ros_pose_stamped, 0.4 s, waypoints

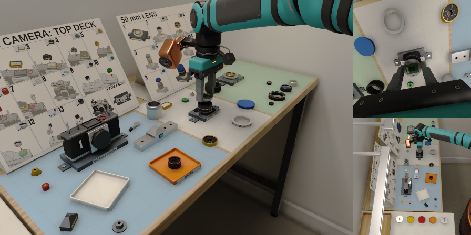R 726 -414 65, 0 0 -100, 1 100 0, 45. Camera 305 229 419, 56 -67 -49, -77 -64 -1
pose: {position: {x: 0.7262, y: -0.4145, z: 0.0650}, orientation: {x: 0.007, y: 1.000, z: 0.000, w: 0.001}}
gripper: {position: 0.0446}

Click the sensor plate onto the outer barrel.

pose: {position: {x: 0.7243, y: -0.4124, z: 0.0573}, orientation: {x: 0.000, y: 1.000, z: 0.000, w: 0.000}}
gripper: {position: 0.0350}
